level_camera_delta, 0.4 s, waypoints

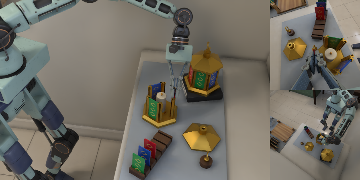R 154 933 920, -8 81 -58, -99 1 15, 3. Base. Camera 1073, 0 71 71, 100 0 0

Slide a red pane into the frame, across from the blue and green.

R500500500500501500511 B500500500
